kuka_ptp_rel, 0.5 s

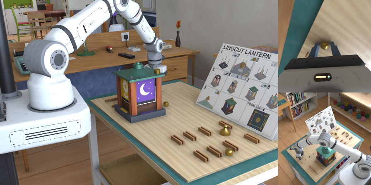R joints -33 61 74 0 45 -12, 609 360 844, 0 0 -100, 71 -71 0, 41. Torso joints 572. Base. Camera -30 -1060 1368, 34 88 -33, 93 -37 -3

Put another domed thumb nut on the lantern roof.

PTP_REL {A1 0.01, A2 0.10, A3 -0.06, A4 0.01, A5 -0.01, A6 -0.01}
GRIP(13.7)
